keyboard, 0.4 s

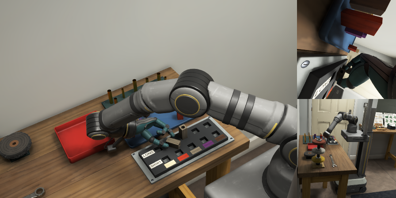R -9 813 725, 79 48 -38, 43 0 90, 19, tips 13 17 105, 13 62 105, 5 36 63. Base. Camera 1673, -6 67 74, 100 8 0

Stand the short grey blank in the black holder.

> f2 x4 thumb 0 5 0 index 0 -5 0
